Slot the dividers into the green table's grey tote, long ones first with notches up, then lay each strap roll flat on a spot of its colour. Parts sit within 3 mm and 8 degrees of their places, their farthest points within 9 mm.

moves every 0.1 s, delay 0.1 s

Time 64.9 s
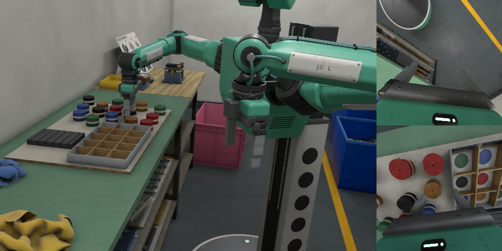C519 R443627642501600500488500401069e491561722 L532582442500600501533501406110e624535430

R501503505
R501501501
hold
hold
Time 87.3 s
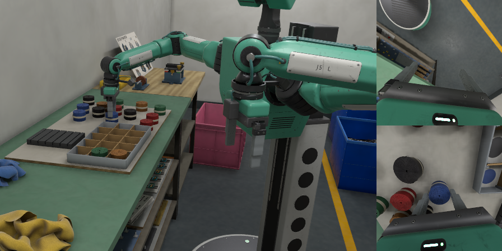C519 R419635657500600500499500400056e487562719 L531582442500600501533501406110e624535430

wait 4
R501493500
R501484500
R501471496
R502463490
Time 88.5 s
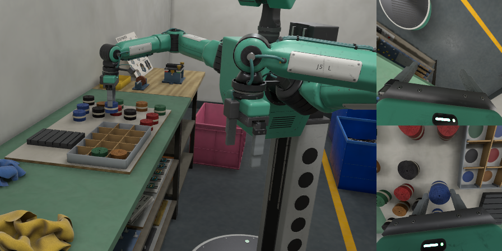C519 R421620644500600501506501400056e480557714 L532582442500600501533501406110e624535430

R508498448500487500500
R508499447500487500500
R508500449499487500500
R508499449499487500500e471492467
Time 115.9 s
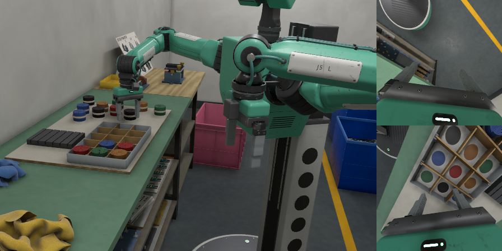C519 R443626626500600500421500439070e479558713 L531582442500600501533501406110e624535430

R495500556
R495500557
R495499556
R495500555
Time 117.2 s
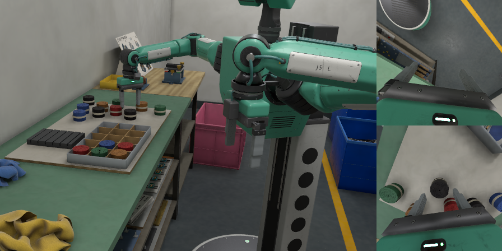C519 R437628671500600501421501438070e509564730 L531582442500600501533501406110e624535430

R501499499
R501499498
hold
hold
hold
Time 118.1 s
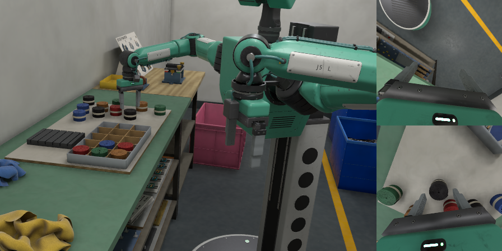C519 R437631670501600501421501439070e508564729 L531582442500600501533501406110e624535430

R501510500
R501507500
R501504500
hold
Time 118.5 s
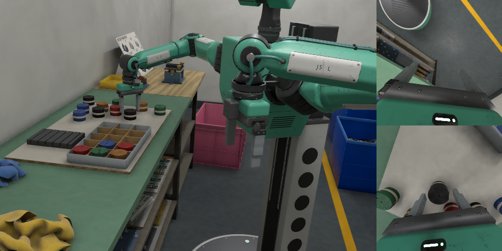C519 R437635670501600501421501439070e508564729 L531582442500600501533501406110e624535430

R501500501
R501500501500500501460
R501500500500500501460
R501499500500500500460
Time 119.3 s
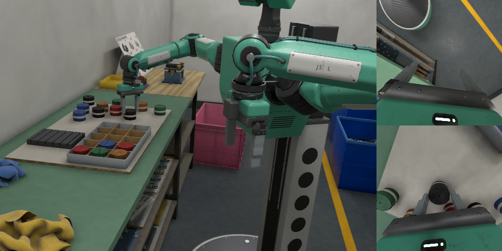C519 R437635670500600500421500439056e508564729 L531582442500600501533501406110e624535430

hold
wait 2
R501492500
R501484499
R500471496
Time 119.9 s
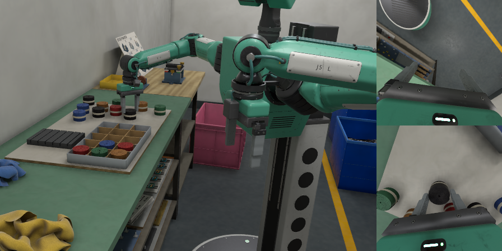C519 R437633670500600500421500439056e508564729 L531582442500600501533501406110e624535430

R498463490
R494468474
R491480459
R489490449e456488480 Le499501500
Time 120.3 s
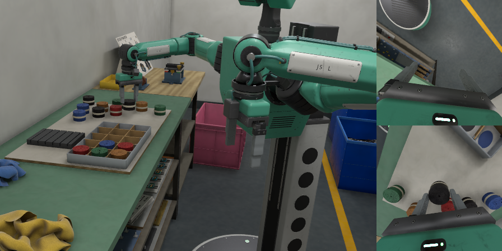C519 R436621663500600500421500439056e500562726 L532582442500600501533501406110e624535430

R488496448
R488497449
R489500448
R489500449
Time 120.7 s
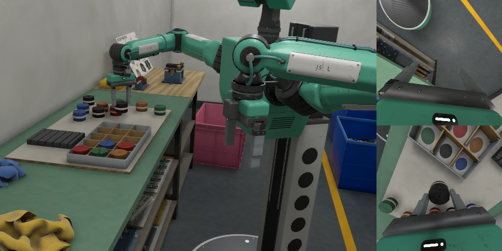C519 R431619640500600501421501439056e481557715 L531582442500600501533501406110e624535430

R489499449
R489498449e461490462
R488498448e462488458
R488499449500501501500
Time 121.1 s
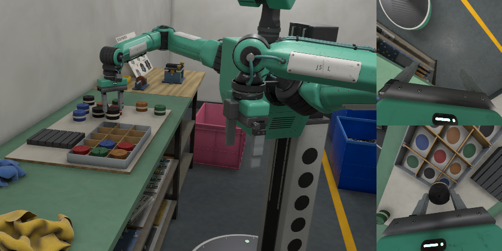C519 R426620618500600501421501439056e465552699 L531582442500600501533501406110e624535430

R489499449
R489499449
R489499450499500500500
R489499450
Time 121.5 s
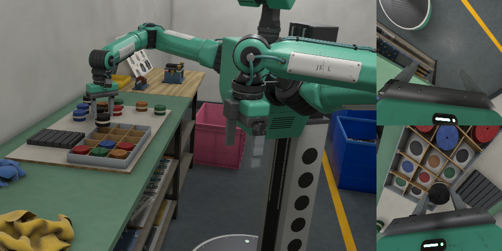C519 R421620596500600501420501439056e452551679 L531582441500600501533501406110e624535430

R489499451e480497454
R490502458
R492503467
R496505480
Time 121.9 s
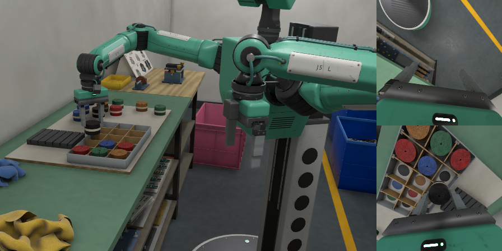C519 R416620576500600501420501439056e446550662 L531582441500600501533501406110e624535430

R498505490
R500504498
hold
hold
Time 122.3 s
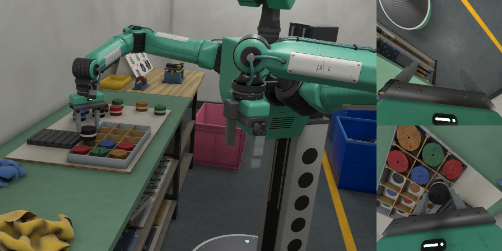C519 R416623572500600500420500439056e445551659 L531582441500600501533501406110e624535430

hold
R500499501
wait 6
R501499502
hold
hold
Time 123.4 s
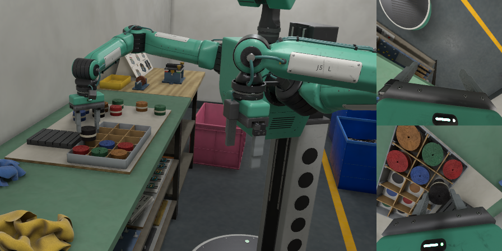C519 R415623572500600500420500439056e445552659 L531582441500600501533501406110e624535430

hold
R501503502
R501508502
R501514501
R501517501
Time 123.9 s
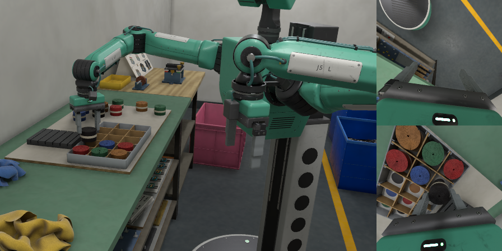C519 R416625572500600500420500439056e444553659 L532582441500600501533501406110e624535430

R501518501
R501516501
R501511501
R501508501
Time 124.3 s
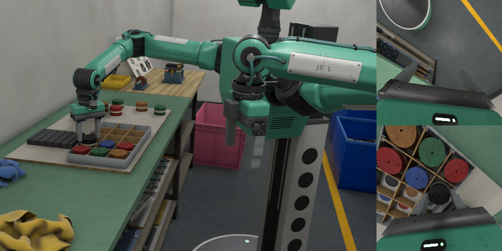C519 R416633572500600500420500439056e444557659 L531582441500600501533501406110e624535430

R501505501
R500502501
R500500501
R501500501500500500514
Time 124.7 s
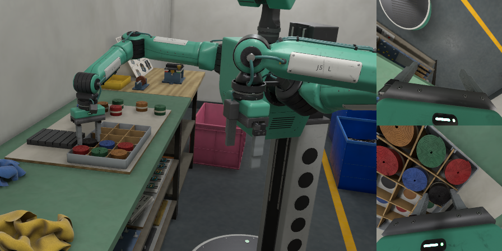C519 R416635572500600500420500439056e444558658 L532582441500600501533501406110e624535430

hold
hold
hold
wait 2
R500492502
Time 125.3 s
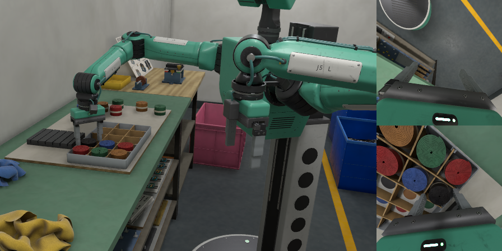C519 R416635572500600501420500439070e444558658 L531582441500600501533501406110e624535430

R499484505
R494479518
R489480534e508490524
R484487547e512492533
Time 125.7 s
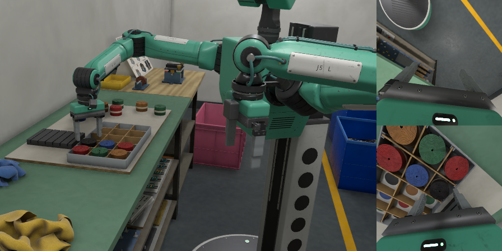C519 R414629577500600501420500439070e446554665 L532582441500600501533501406110e624535430

R482494553
R481499555
R481499554
R481500554
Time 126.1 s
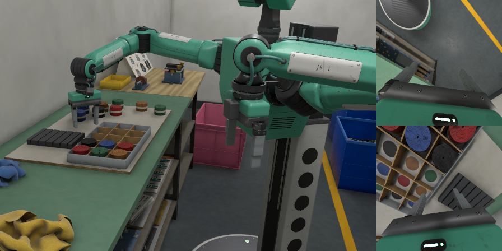C519 R406626598500600500420500439070e452554680 L531582442500600501533501406110e624535430

R481500554e514501525
R482499554
R482499553
R481500554
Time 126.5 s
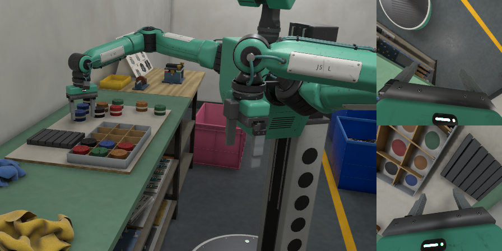C519 R397626621500600500420500439070e459555691 L531582442500600501533501406110e624535430

R481500553500499500500
R482499553
R482499552e508500510
R484501546
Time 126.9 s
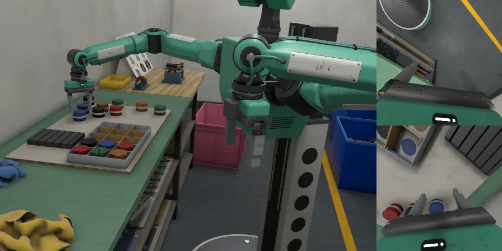C519 R388626644501600500421501439070e464557698 L531582442500600501533501406110e624535430

R487502537501500501500
R492504524
R496504514
R499503506
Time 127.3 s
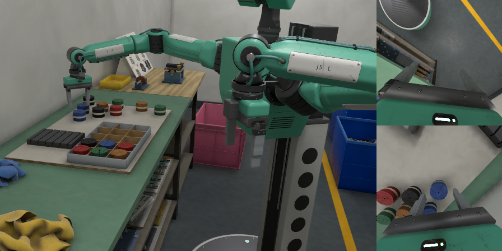C519 R383628657500600501421501439070e465558700 L531582442500600501533501406110e624535430

hold
hold
hold
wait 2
R501499499
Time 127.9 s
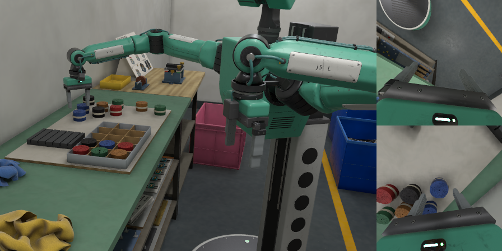C519 R383629658500600501421501439070e465558700 L531582442500600501533501406110e624535430

hold
R501499499
hold
hold
R501503500
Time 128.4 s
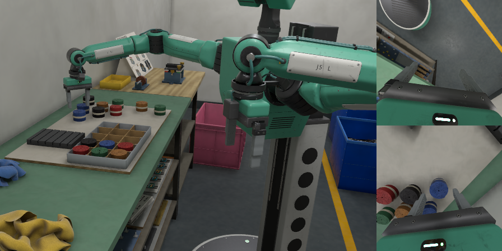C519 R383629658500600501421501439070e465558699 L531582442500600501533501406110e624535430

R502507499
R502510499
R501512500499500500500
R501510500
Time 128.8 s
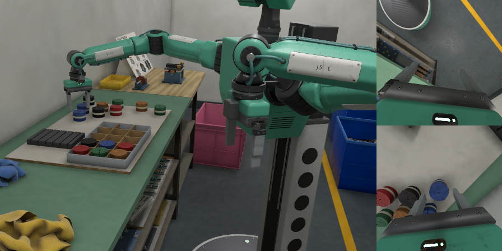C519 R383632657500600501421501439070e465560699 L531582442500600501533501406110e624535430

R501507500
R500503500
R500501501
hold
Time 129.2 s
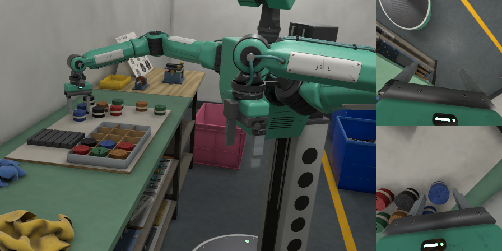C519 R383635657500600500421500439070e464561699 L531582442500600501533501406110e624535430

hold
R501499500500500500460
R501499500500500500460
R501499500500500500460
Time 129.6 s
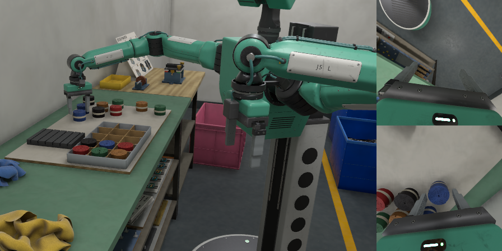C519 R383636657500600500421500439056e464561699 L531582442500600501533501406110e624535430

R501499500500500500490
R501499500500500500490
R501499500500500500490
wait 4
R501492500
R502484500
R505470498
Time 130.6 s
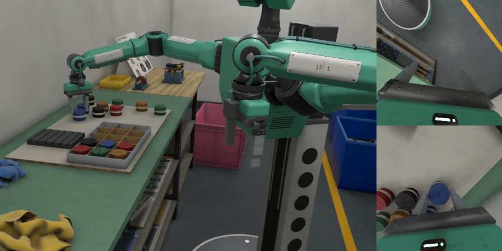C519 R383633657500600500421500439056e465560699 L531582442500600501533501406110e624535430

R510462493
R522468482e509487508
R534480472
R540491468
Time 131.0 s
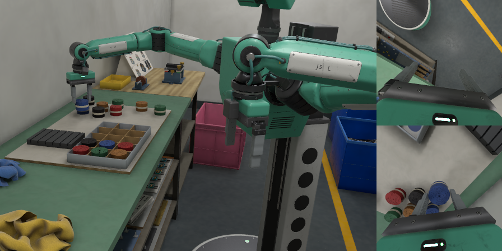C519 R391620650500600501421500439056e468555703 L531582442500600501533501406110e624535430

R542496466
R542499466
R543500466
R543500466e501497501
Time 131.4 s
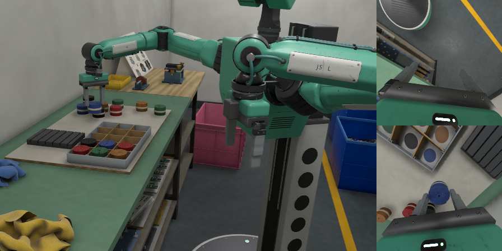C519 R409620636500600501421500439056e471555706 L531582442500600501533501406110e624535430

R542499466500501500500e498497498
R543499465e496496496
R542500466e493498493
R542500466e490496489
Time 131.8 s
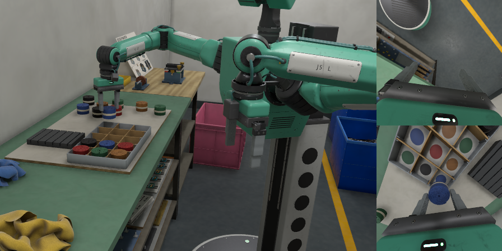C519 R427620622499600501420500439056e470554704 L531582442500600501533501406110e624535430

R542500466
R542500466
R540499467
R535501472
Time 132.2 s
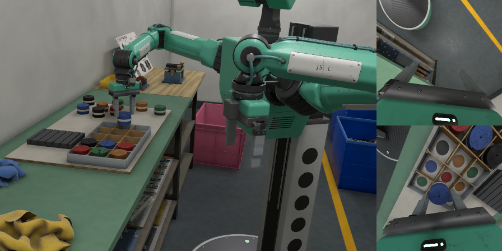C519 R445620607499600501420500439056e464552698 L531582442500600501533501406110e624535430

R528503478
R519505486
R510505493
R504503498
